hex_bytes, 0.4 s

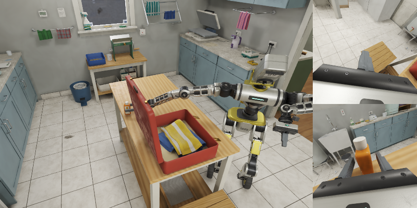R -251 908 1291, -98 17 -7, -7 0 100, 64. L 707 781 752, -27 58 -77, -95 0 33, 0. Base. Camera 1818, 0 56 83, 100 1 0

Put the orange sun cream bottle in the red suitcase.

7F67F580880B8007FD732800800800800800800FFF800800800
